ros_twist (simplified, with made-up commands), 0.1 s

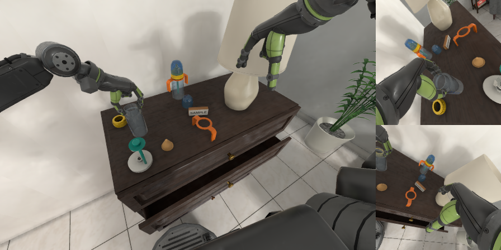R 360 -281 291, -1 1 -100, 100 0 -1, 96, tips 15 -12 123, 23 106 124, 6 106 125, -10 40 66, -21 39 60. L 524 50 132, 2 0 -100, -41 91 -1, 42, tips 15 -17 124, 24 -74 126, 6 -73 126, -10 -42 56, -22 -42 51. Base. Camera 99 -25 456, 65 -21 -73, -30 -95 0

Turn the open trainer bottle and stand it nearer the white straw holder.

right_twist: {linear: {x: 0.000, y: 0.000, z: 0.000}, angular: {x: 0.00, y: 0.00, z: 0.00}}
right_gripper: {position: 0.096}
right_thumb: {thumb_x: 0.000, thumb_y: 0.000, thumb_z: 0.000}
right_index: {index_x: 0.000, index_y: 0.000, index_z: 0.000}
right_middle: {middle_x: 0.000, middle_y: 0.000, middle_z: 0.000}
right_ring: {ring_x: 0.000, ring_y: 0.000, ring_z: 0.000}
right_little: {little_x: 0.000, little_y: 0.000, little_z: 0.000}
left_twist: {linear: {x: 0.000, y: 0.000, z: 0.000}, angular: {x: 0.00, y: 0.00, z: 0.00}}
left_gripper: {position: 0.047}
left_thumb: {thumb_x: -0.002, thumb_y: 0.020, thumb_z: 0.001}
left_index: {index_x: 0.002, index_y: -0.030, index_z: -0.001}
left_middle: {middle_x: 0.000, middle_y: -0.021, middle_z: 0.001}
left_ring: {ring_x: 0.000, ring_y: 0.000, ring_z: 0.000}
left_little: {little_x: 0.000, little_y: 0.000, little_z: 0.000}
cmd_vel: {linear: {x: 0.000, y: 0.000}, angular: {z: 0.00}}
